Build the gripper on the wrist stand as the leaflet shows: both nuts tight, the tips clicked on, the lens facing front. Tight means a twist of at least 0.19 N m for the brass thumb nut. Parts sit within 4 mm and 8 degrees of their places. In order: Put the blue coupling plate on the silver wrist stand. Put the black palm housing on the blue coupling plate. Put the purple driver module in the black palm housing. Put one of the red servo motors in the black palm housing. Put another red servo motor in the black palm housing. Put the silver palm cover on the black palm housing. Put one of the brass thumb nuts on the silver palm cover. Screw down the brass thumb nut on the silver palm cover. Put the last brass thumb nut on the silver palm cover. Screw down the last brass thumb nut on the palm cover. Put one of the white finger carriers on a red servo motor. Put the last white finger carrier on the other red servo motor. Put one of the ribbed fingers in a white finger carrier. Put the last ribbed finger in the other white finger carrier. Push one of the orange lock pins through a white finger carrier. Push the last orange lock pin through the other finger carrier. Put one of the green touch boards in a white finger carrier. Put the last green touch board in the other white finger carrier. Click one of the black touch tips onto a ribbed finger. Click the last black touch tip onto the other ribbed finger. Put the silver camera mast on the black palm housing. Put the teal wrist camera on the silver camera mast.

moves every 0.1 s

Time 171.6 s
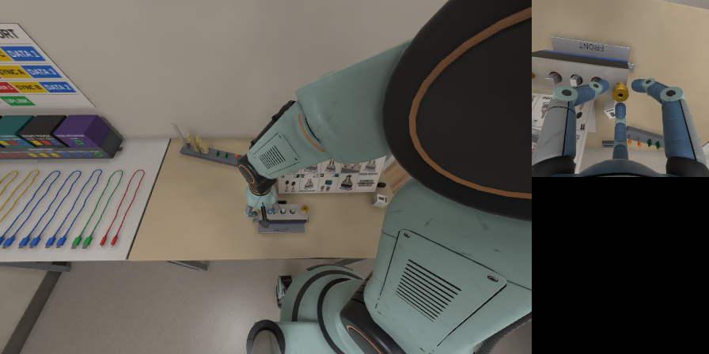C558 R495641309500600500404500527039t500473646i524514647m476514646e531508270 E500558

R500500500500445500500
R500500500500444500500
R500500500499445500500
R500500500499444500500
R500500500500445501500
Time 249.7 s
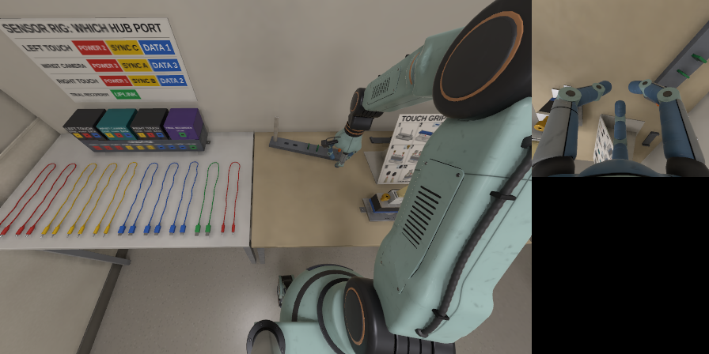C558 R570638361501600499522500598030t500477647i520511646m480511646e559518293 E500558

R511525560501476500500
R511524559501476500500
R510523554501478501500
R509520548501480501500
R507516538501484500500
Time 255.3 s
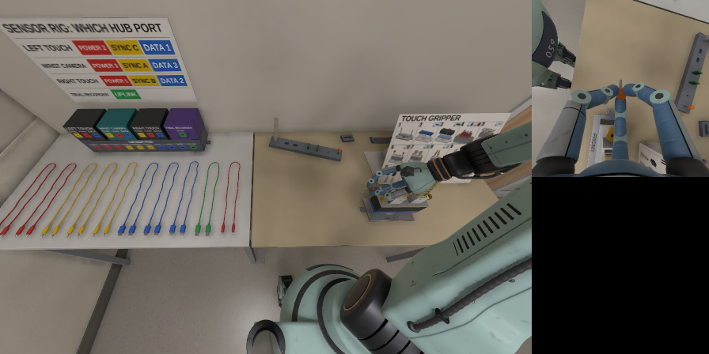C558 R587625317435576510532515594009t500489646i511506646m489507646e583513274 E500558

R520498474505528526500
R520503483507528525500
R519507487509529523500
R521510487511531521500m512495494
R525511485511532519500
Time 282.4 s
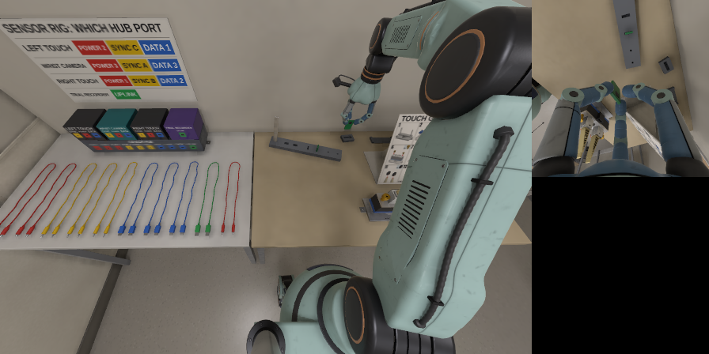C558 R579608381501600501587498549019t500480647i510506643m483511647e562522298 E500558

R550500464500528500500
R550500464500527500500
R550499464500527499500
R549500464500528499500
R548500464500528500500
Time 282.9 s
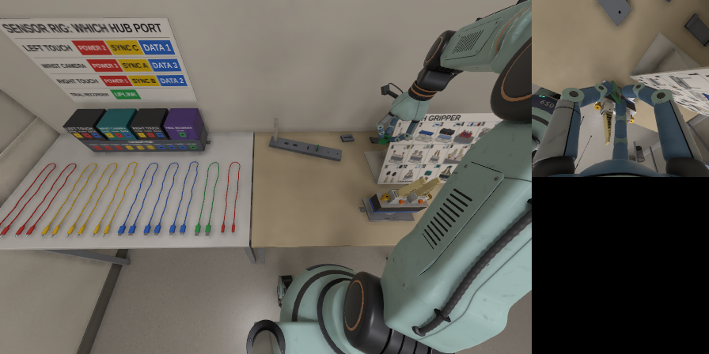C558 R606608362502600502600498498019t500480647i510506643m482511647e570516286 E500558

R547500463500527500500
R545500459500528499500
R541500456500528499500
R537499452501528499500
R533501450501528500500
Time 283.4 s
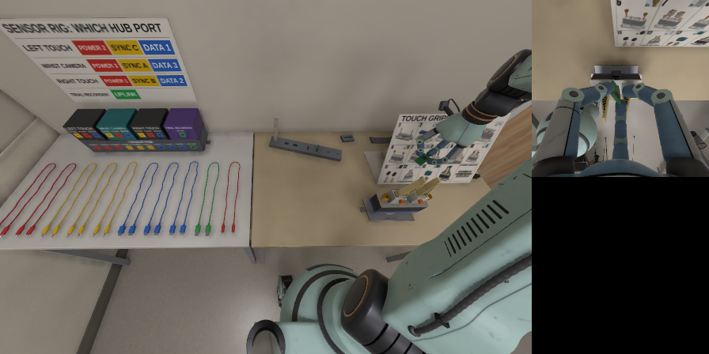C558 R628608341502600502588499452019t500480647i510506643m482511647e576512276 E500558

R528509452500529500500
R524519459500530500500
R515530475500527500500
R505537491500521499500m506492496
R500534500500512499500
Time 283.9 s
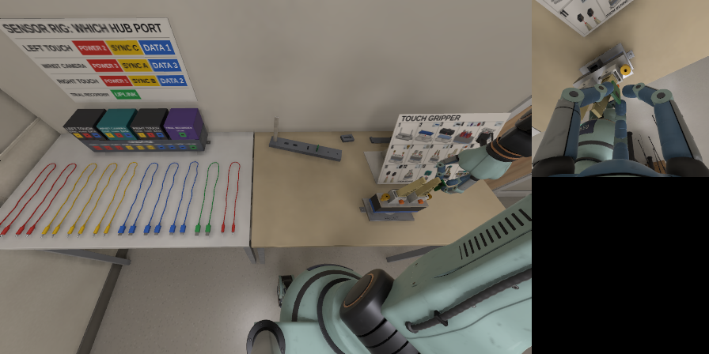C558 R640620321503600503549501413019t500480647i510506643m482511647e581512272 E500558

R499524501500505500500
R499513500
R500504500
R500500500500500499500
hold
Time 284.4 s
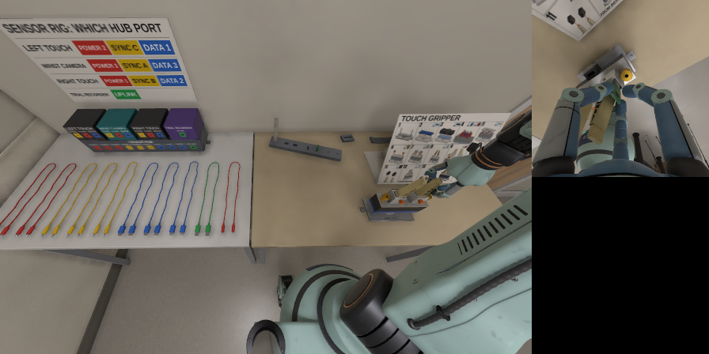C558 R640627321503600503545501411019t500480647i510506643m483511646e584514274 E500558

hold
R501502500500500499500
R501503500
R500503500500500499500
hold
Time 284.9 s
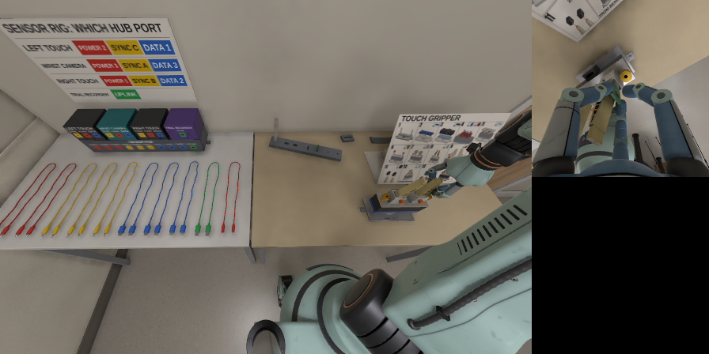C558 R640627322505600503545500411019t500480647i510506643m484510646e584513274 E500558

hold
R500503499499499500500
R500504499500498500500
R500504500
R500504500m503493498
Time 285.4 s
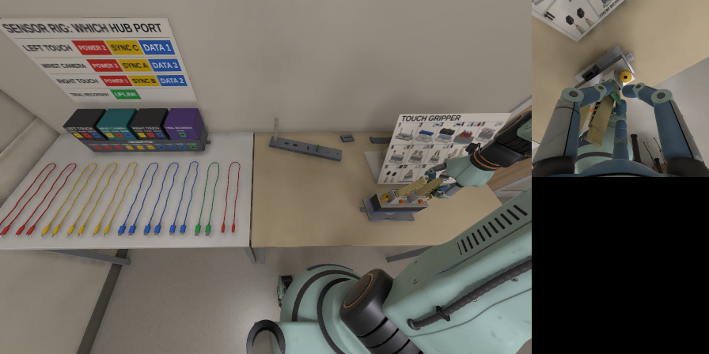C558 R640627321505600503547500412019t500479647i510506643m484510646e584513274 E500558

R500506500
R500507500
R500506500
R499505500t500505498m504495498
Rt500504499m504496499
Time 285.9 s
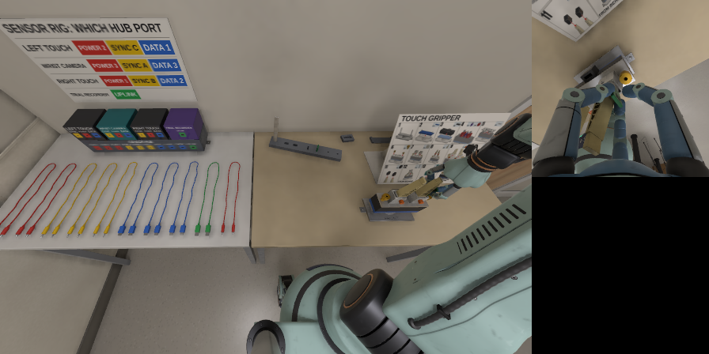C558 R640629322505600503547500412016t500482646i510506643m484508645e584514275 E500558

Ri499500500m504495498
Rm504500499
Ri501500501m501502500
hold
hold
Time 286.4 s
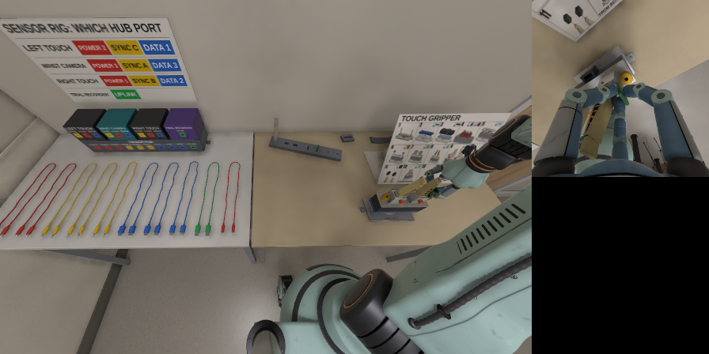C558 R640630321505600503547500412011t500486645i511506644m488506644e584514275 E500558

R501497500
R500494499i499500500
R499495500500499496500
R497499501499498491500
R495501502499498488500
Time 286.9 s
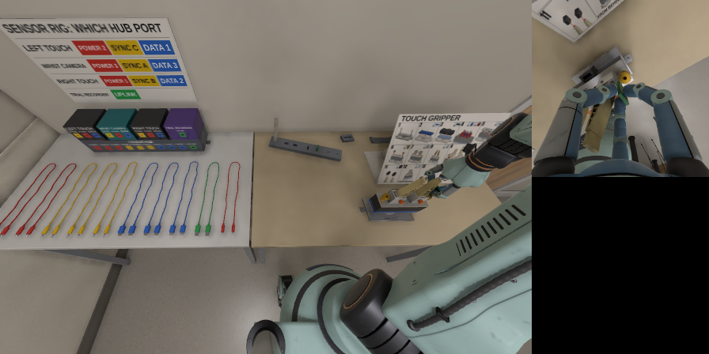C558 R640628322511599503548497412011t500486645i511507645m488506644e582513274 E500558

R494502502500498487500m501500500
R495502501500498487500
R496502501500498487500i499499500
R497501502500498491500
R498500501500499496500
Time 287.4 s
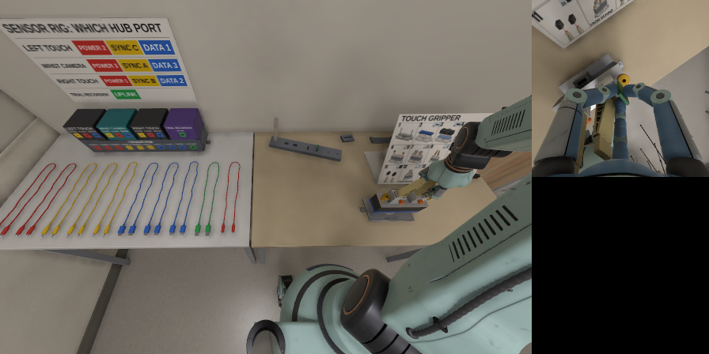C558 R638629323532595504549487414011t500486645i511506645m489507644e575510273 E500558

hold
hold
R499501500499503501500
R499501500499506501500
hold
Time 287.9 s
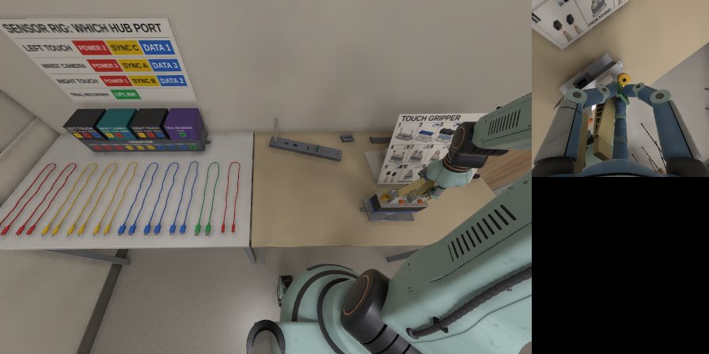C558 R638629322532595502546486412011t500486645i511506645m489507644e575511274 E500558

Rt500501500m501499500
hold
hold
R499501500500501501500t500501500i498499499
hold
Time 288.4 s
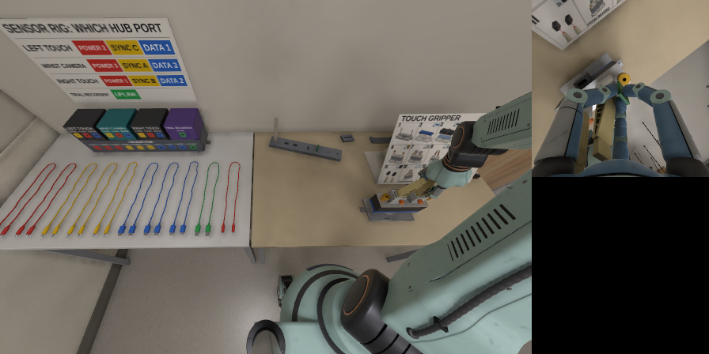C558 R638629322532595501544486411010t500486645i511506645m489507645e575511274 E500558

R500501500
R500502500t500501500m501499500
R500503500
R500504500
R500504500t500502499
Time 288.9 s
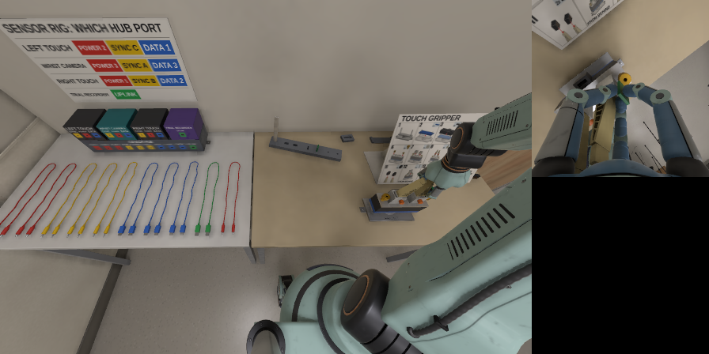C558 R638631322531595501544486411009t500487646i511506645m490507645e576511275 E500558

R500504500
Rt500501500
hold
Rm499498500
Ri498499500
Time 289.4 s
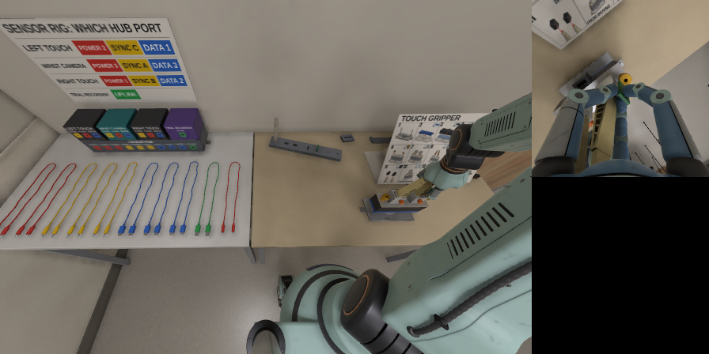C558 R638632322531595501544486411009t500487646i511506645m490507645e576511275 E500558

R500501501t500498500i502501501m496500501
R500506501
R499510500
R499510500t500501500i498499499m499498500
R499511500t500504499i494496497m502495499
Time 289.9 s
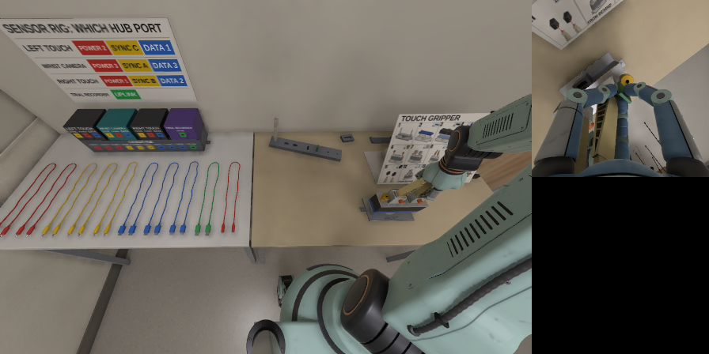C558 R638633323530595501545487411012t500486645i513507646m491509644e577512276 E500558

Rt500504499i493496497m502495499
R499508499
hold
hold
R500493499
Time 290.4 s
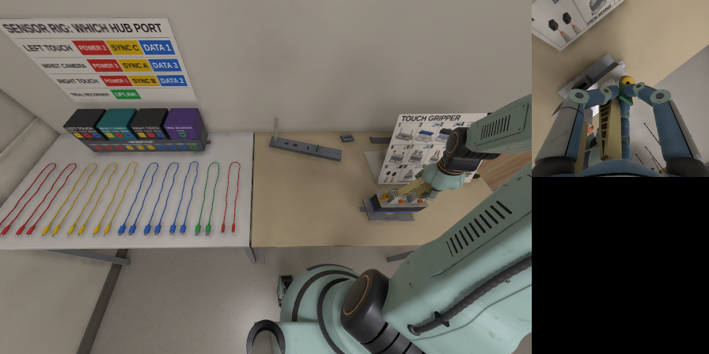C558 R638634323531595502544487411009t500489644i512507646m493511644e578512277 E500558

R501479499499500500500i495497498m499493500
R502464500498496500500t500501500i497499499m501497500
R501455500497491501500t500497501i502501501m496502502
R501447500495486502500
R500441501494481502500
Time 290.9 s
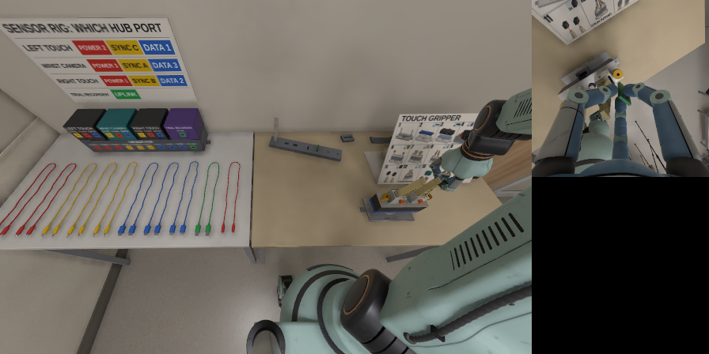C558 R638614322530595501555483418011t500486646i511507646m488507646e571507268 E500558

R493440506493477503500i502501501
R484445512493475503500t500499501
R470458522493474504500
R458473530492474504500
R451488536493476503500
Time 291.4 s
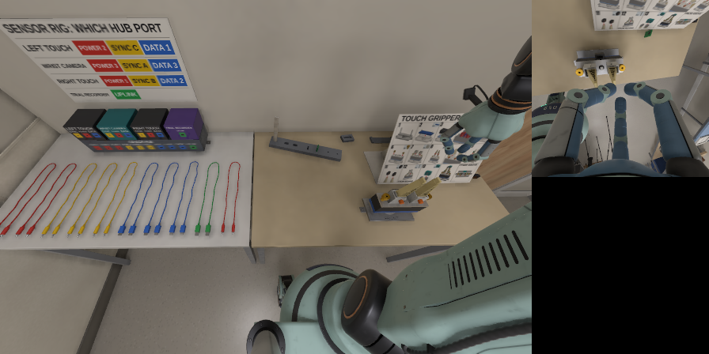C558 R626589331525597501586478454015t500484647i513508647m487508646e563504262 E500558

R450497537495478503500
R449501537495479503500
R448501537495479503500
R449501537496479504500
R448501537496479504500
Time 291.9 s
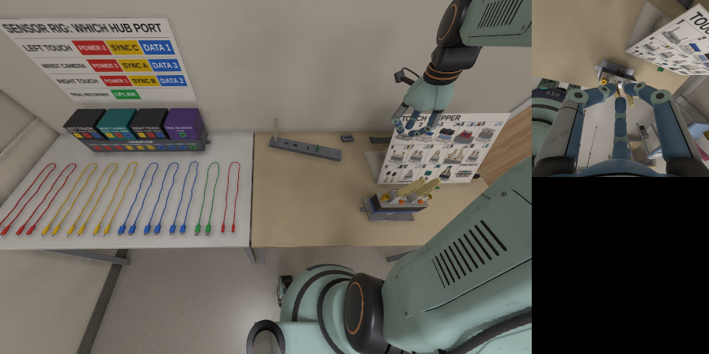C558 R598588351520598500598480494015t500484647i513508647m487508646e559506270 E500558

R449501537496479503500
R448501538497479503500
R451501539497479503500
R453501542497478503500
R457502546497478504500
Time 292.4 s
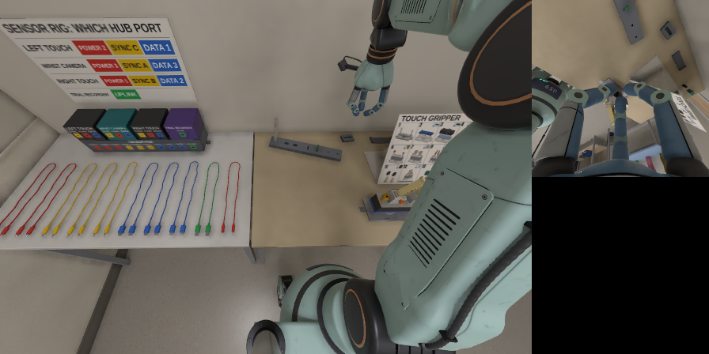C558 R571588371516599500593485534015t500484647i513508647m487508646e555513286 E500558

R461503550497478504500
R467507552498477503500
R471516550498475503500
R479534538498474504500
R487551525498474504500
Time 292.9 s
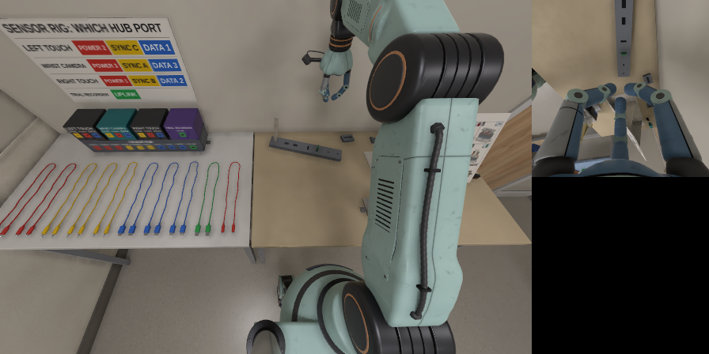C558 R553596396510600500569493572015t500484647i513508647m487508646e550532309 E500558

R495559511499476503500
R499563503499477503500
R501564500500479503500
R501564500500479503500
R501561500500479503500
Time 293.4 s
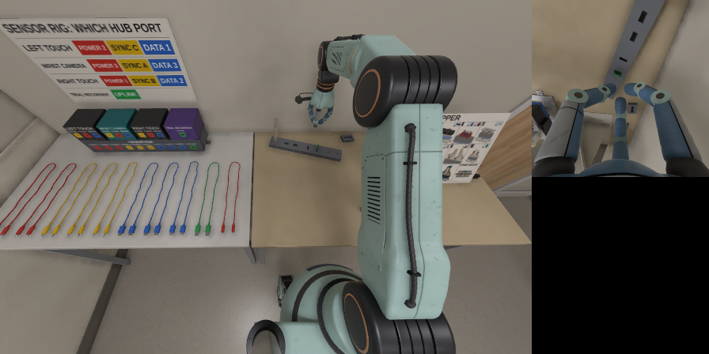C558 R552629399505600500533498594015t500485647i513508647m487508646e550541316 E500558

R501561500500480503500
R501551499500483502500
R501543499500486502500
R500532500500492501500
R500524500
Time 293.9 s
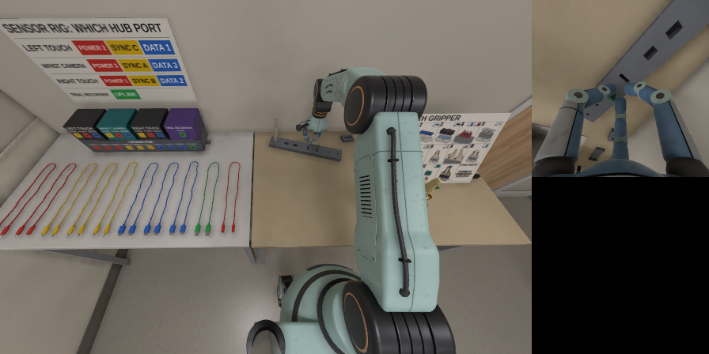C558 R552655399501600500505500600015t500484647i513508647m487508646e551551322 E500558

R500513500
hold
R500500500
hold
R500499500500499500500t500496500i504502500m496502501
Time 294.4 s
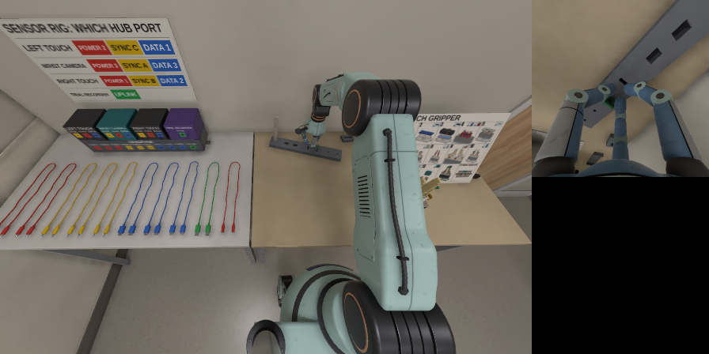C558 R552658399501600500505500600015t500484647i513508647m487508646e551553323 E500558

R501495500500494500500
R504492500500489501500t500495500i504503500m495502500
R510493500500485501500t500494500i506503500m494503500
R515496500500484501500i504502500
R516498500500486500500t500494500i506503500m494503500
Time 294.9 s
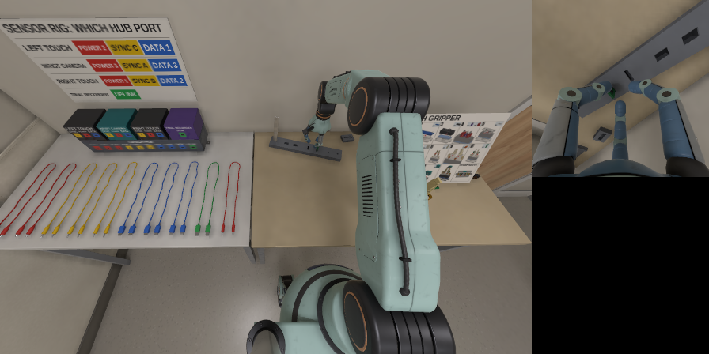C558 R557655399500600501482499598031t500476647i520511647m480512647e554551322 E500558

R513499500500488500500
R507500500
Rm499501500
hold
hold
R500508499
